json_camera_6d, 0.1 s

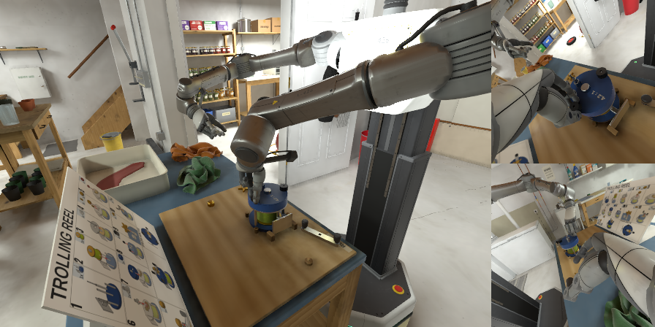R -83 -124 939, 84 51 18, -6 43 -90, 21, tips 15 24 122, 17 77 124, 7 47 80, -11 43 71. L 27 92 664, 4 90 43, 11 42 -90, 18, tips 16 -35 134, 25 -69 135, 7 -69 135, -11 -44 68. Base. Camera 498, -4 -90 -43
{"right": {"position": [-0.083, -0.124, 0.939], "rotation": [0.536, -0.747, -0.392, -0.061, 0.429, -0.901], "gripper": 0.021, "thumb": [0.015, 0.024, 0.122], "index": [0.017, 0.077, 0.124], "middle": [0.007, 0.047, 0.080], "ring": [-0.011, 0.043, 0.071]}, "left": {"position": [0.027, 0.092, 0.664], "rotation": [0.994, -0.081, 0.078, 0.105, 0.420, -0.901], "gripper": 0.018, "thumb": [0.016, -0.035, 0.134], "index": [0.025, -0.069, 0.135], "middle": [0.007, -0.069, 0.135], "ring": [-0.011, -0.044, 0.068]}, "base": [0.000, 0.000, 0.000]}

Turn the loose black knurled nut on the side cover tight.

{"right": {"position": [-0.084, -0.123, 0.939], "rotation": [0.536, -0.748, -0.392, -0.061, 0.429, -0.901], "gripper": 0.021, "thumb": [0.016, 0.024, 0.122], "index": [0.017, 0.077, 0.124], "middle": [0.007, 0.047, 0.080], "ring": [-0.011, 0.044, 0.071]}, "left": {"position": [0.026, 0.092, 0.664], "rotation": [0.948, 0.100, -0.303, -0.316, 0.418, -0.852], "gripper": 0.003, "thumb": [0.017, -0.045, 0.131], "index": [0.025, -0.064, 0.133], "middle": [0.007, -0.064, 0.133], "ring": [-0.011, -0.044, 0.065]}, "base": [0.000, 0.000, 0.000]}
